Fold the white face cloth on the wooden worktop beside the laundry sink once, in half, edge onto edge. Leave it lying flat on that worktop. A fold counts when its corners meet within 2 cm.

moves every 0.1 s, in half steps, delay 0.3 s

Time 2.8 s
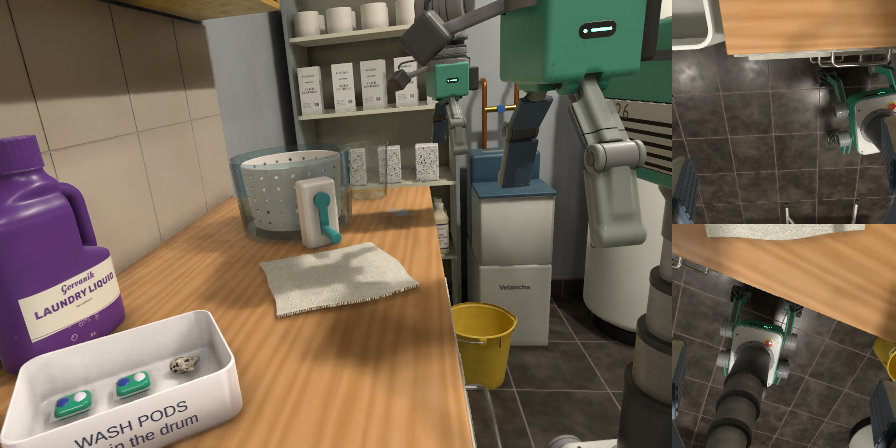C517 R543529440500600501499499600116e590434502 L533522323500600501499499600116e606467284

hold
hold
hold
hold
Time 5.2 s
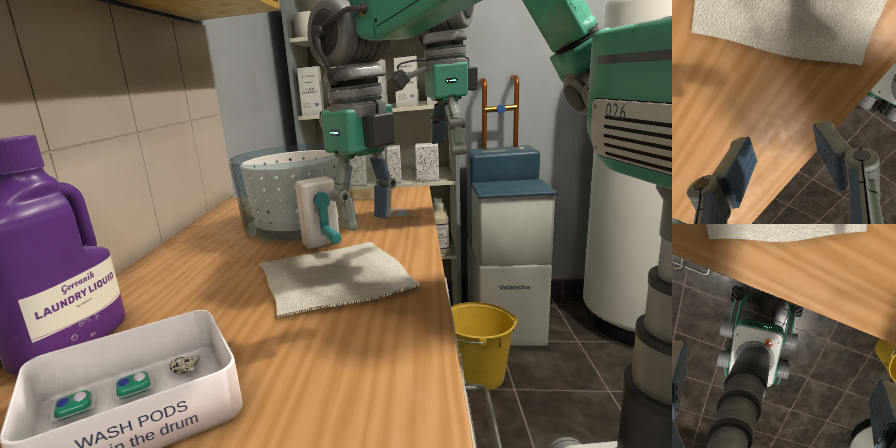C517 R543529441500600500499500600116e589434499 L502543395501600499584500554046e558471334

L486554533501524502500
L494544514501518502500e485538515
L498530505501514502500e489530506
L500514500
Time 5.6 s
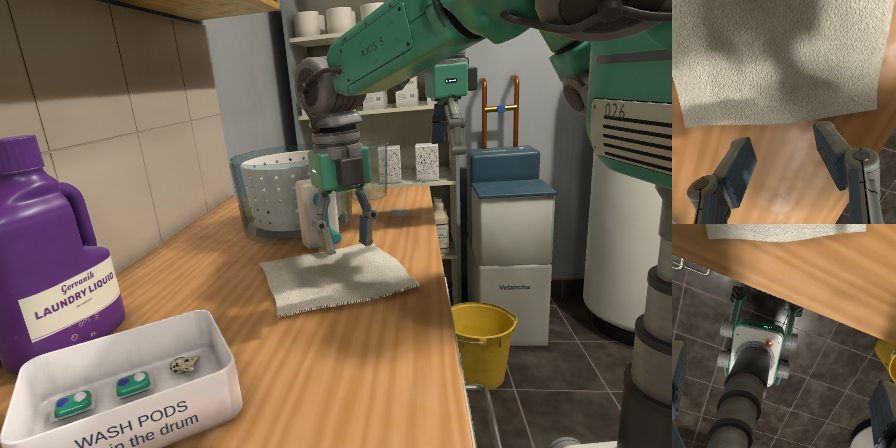C517 R543529441500600500499500600116e589434499 L497555407501600499594499535046e553479345

hold
hold
hold
hold
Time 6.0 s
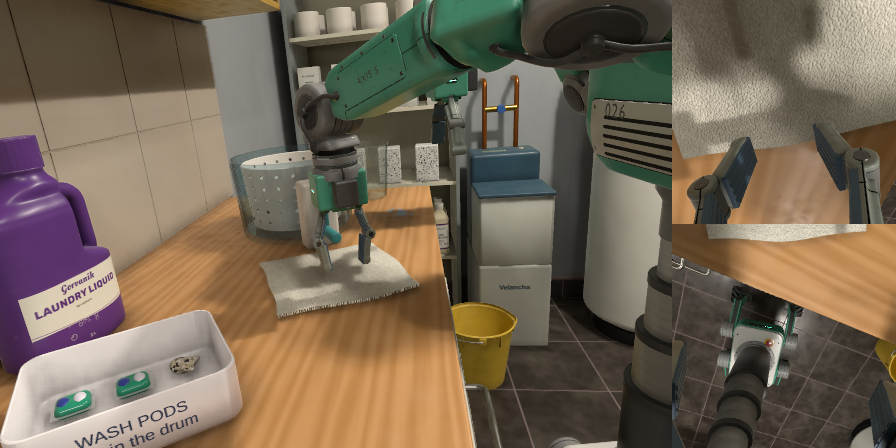C517 R543529441500600500499500600116e589434499 L496561408501600500596499527046e551484347

hold
L504496500
L504494500
L504494500
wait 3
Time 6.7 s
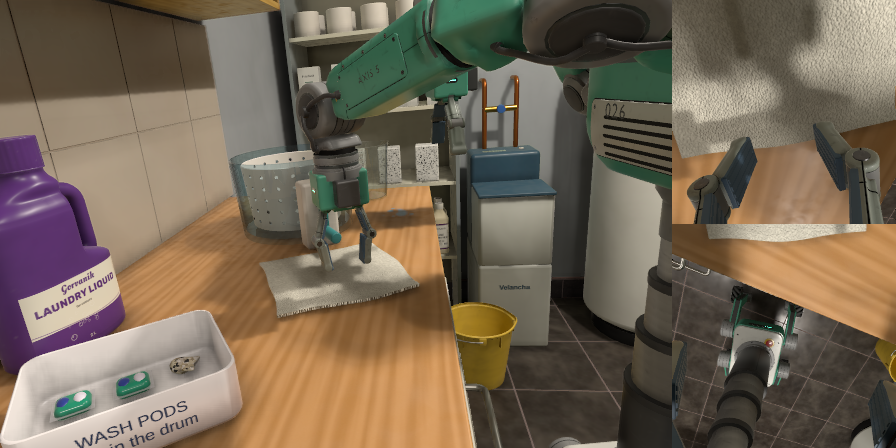C517 R543529441500600500499500600116e589434499 L497561408500600500596500527046e551484347

L499508494
L497520490
L500530491
L503536496
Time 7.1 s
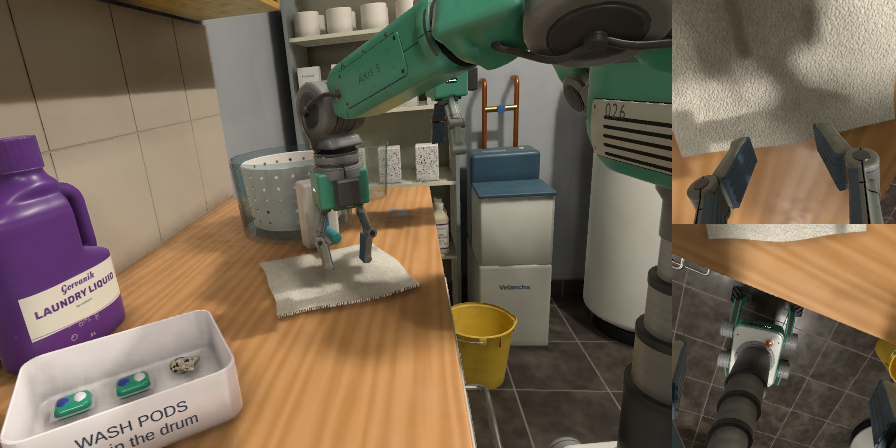C517 R543529441500600500499500600116e589434499 L497561408500600500596500527046e551484347

L502538499
L503534501501502502500
L503526501e494524501
L503516501e493522504
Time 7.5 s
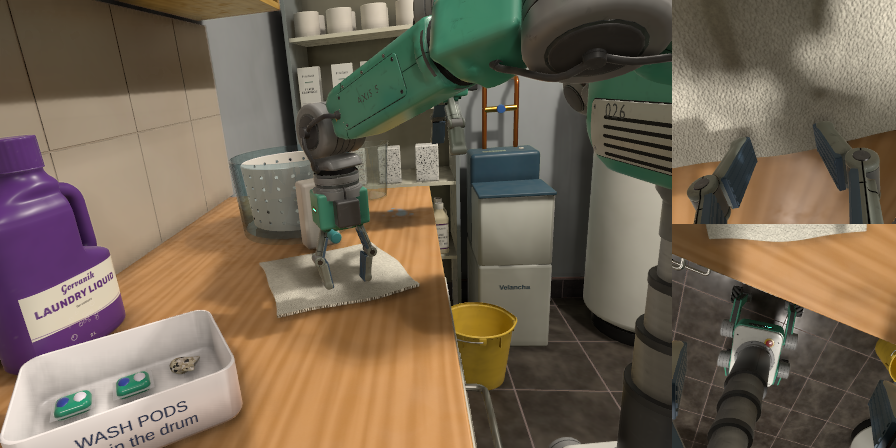C517 R543529441500600500499500600116e589434499 L496568407501600500596500527046e550487346

L502506499
hold
hold
R480500497500486500486 L501502493
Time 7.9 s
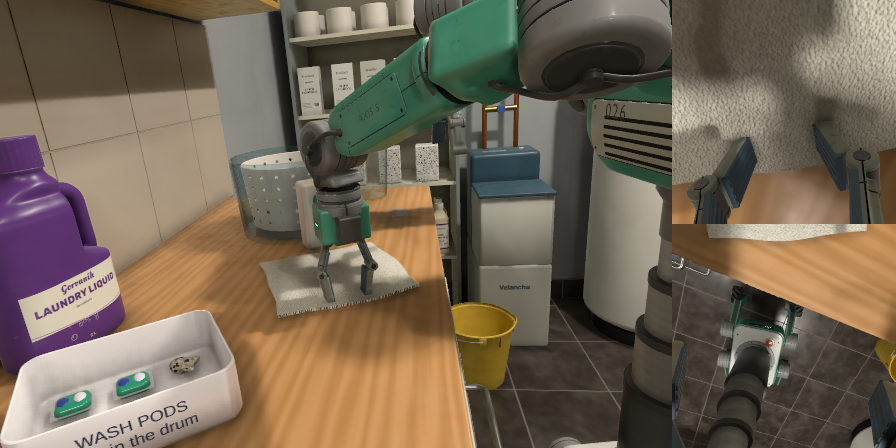C517 R543529441500600500499500600116e589434499 L496573407500600500596500526046e549490346

R457504496500470500472 L500498487499502498500
R434510492500456500500 L499498478499504498500
R421514488500444500460 L498498471500506500500
R412520484500434500463 L499498464498506501500
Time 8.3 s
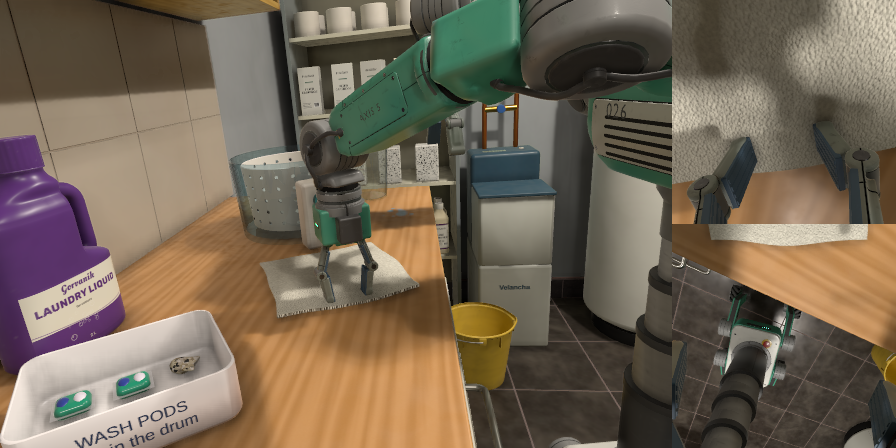C517 R538530440500600500488500599116e585437500 L496573406500600500597500526046e549490345

R405526480499428503471 L497498461498508501500
R406532478499426503500e421586484 L497498461500508500500
R409538474501426502485 L497498461500506500500
R412546472499426503500 L498498462500506500500
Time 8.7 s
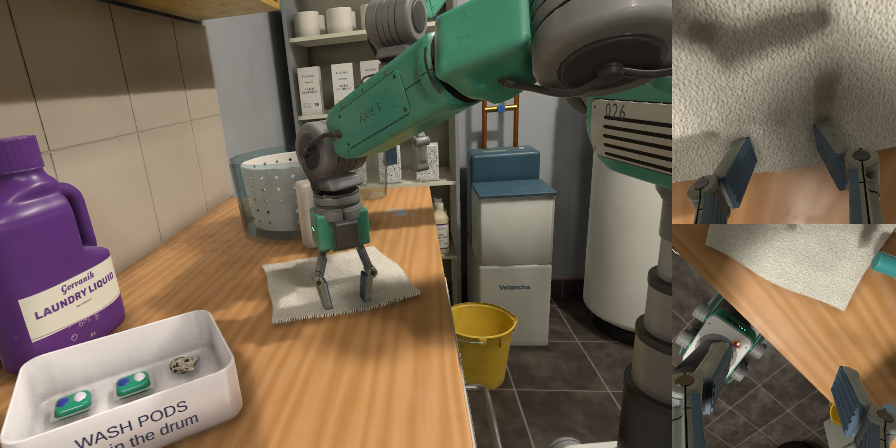C517 R519535437501600500444500583061e570450498 L495573399500600500598500521046e550489340

R419552471499428503500 L498498462500508500500e501512477
R430558472499432503500 L498498462499508498500e501514477
R445560473499436503500 L499500464499508498500e503510480
R462556480499446503500 L498498467500506500500e502508483
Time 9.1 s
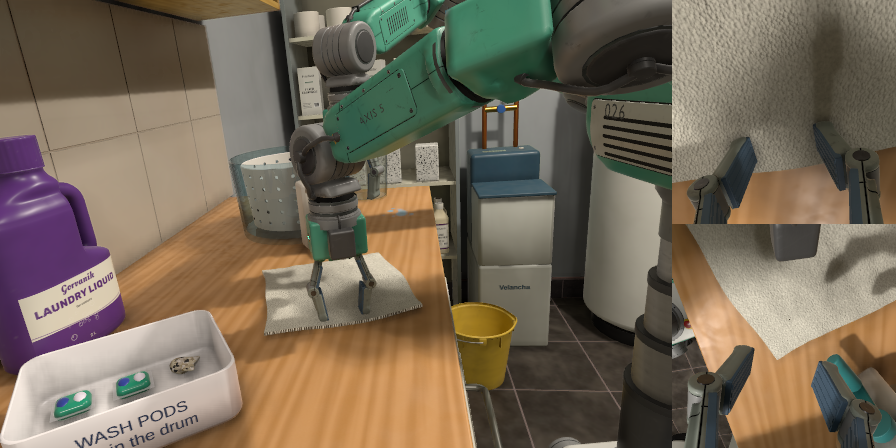C517 R501543432501600500412500547047e559464494 L494573392500600500599500517046e551489336

R478550485499456503500 L498498471498506501500e503508485
R490536490499468503500 L499498478
R497526495498480501500 L501498486500502500500
R500512500500490500500 L502498492500502500500
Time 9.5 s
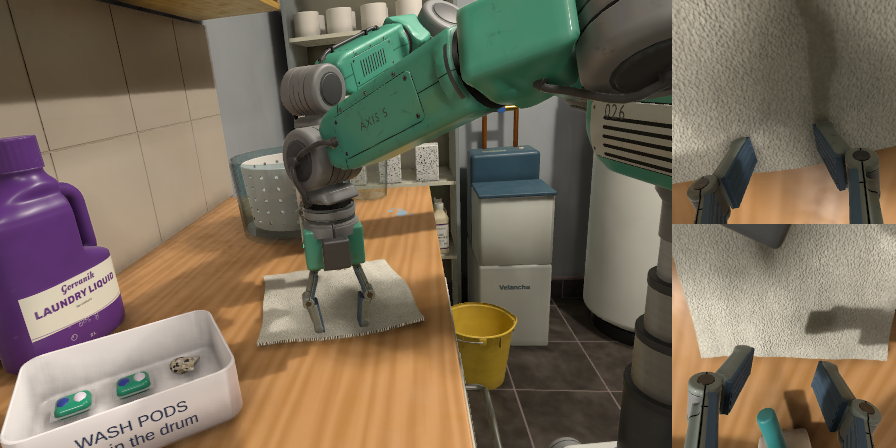C517 R490556427501600500400501504047e551482485 L493573384500600500599500511046e552490330

hold
hold
hold
hold
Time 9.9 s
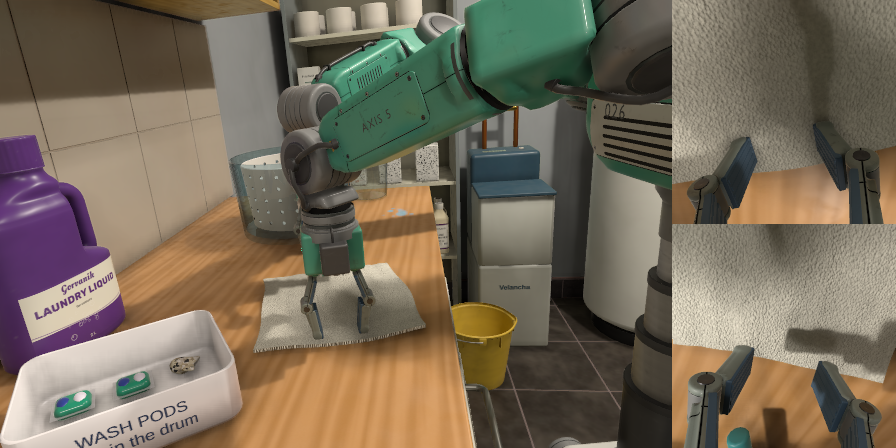C517 R489562426501600500400501490047e549488483 L493573381500600500600500509046e553490327

hold
R505494504
hold
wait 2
R502514499
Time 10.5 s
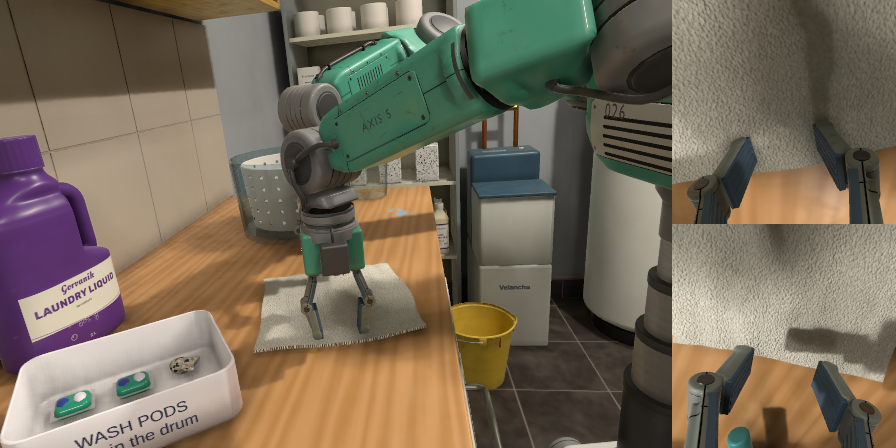C517 R489561426500600500400500491047e550487483 L493573381500600500600500509046e553490327

R502532495
R501544497498498501500
R500544500
R502534504
